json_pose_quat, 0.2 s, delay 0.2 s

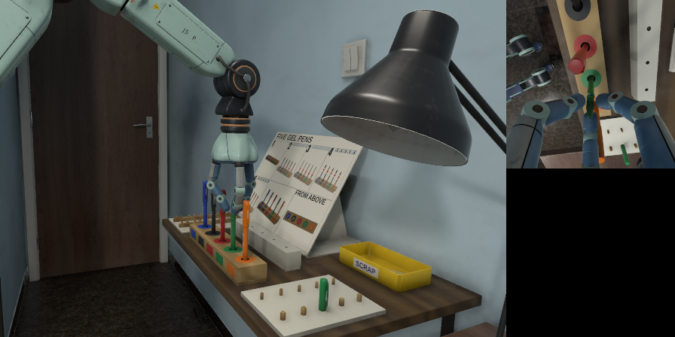R 467 -70 131, 0 0 -100, 62 -78 0, 15, tips 0 -16 147, 14 8 146, -13 8 146. Base. Camera 31 -698 309, 60 79 -13, 79 -61 2
{"arm": {"position": [0.467, -0.070, 0.131], "rotation": [0.001, -0.945, -0.328, 0.002], "gripper": 0.015, "thumb": [0.000, -0.016, 0.147], "index": [0.014, 0.008, 0.146], "middle": [-0.013, 0.008, 0.146]}, "base": [0.000, 0.000, 0.000]}

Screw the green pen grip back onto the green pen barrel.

{"arm": {"rotation": [0.003, -0.712, -0.702, 0.003], "index": [0.013, 0.008, 0.146]}}
